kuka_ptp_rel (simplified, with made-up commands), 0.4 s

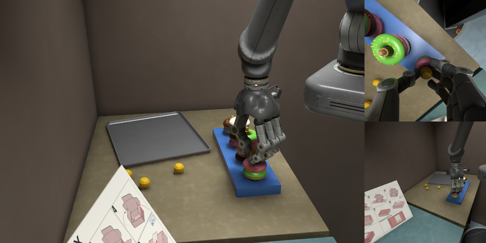R joints -81 21 -27 143 -143 -24 45, 236 266 109, -2 0 -100, -98 22 2, 25, tips 0 -23 175, 30 18 177, 0 25 178, -30 18 177. Torso joints 809. Camera -207 1144 629, 56 -72 -40, -80 -60 -3

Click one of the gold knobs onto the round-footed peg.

PTP_REL {A1 1.00, A2 0.89, A3 1.29, A4 0.12, A5 1.14, A6 1.17, A7 -1.50}
GRIP(26.8)
SET_thumb({thumb_x 0.0, thumb_y -6.6, thumb_z 1.8})
SET_index({index_x 0.0, index_y 1.9, index_z 0.0})
SET_middle({middle_x 0.0, middle_y 9.3, middle_z 2.3})
SET_ring({ring_x 0.0, ring_y 1.8, ring_z -0.3})
